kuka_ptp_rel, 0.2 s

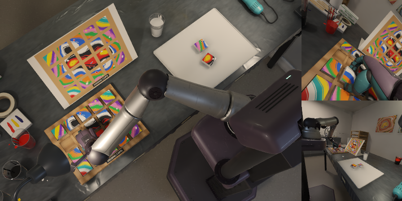R joints -50 70 37 76 88 -60 -61, 334 545 45, 0 -1 -100, 99 13 0, 45, tips 15 16 124, 24 76 125, 7 76 125, -10 43 56, -22 42 51. Torso joints 709. Base. Camera -64 463 1448, 29 -17 -94, -51 -86 0

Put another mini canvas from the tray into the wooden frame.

PTP_REL {A1 -0.29, A2 0.81, A3 -0.27, A4 -0.55, A5 -0.24, A6 0.09, A7 0.43}
GRIP(30.5)
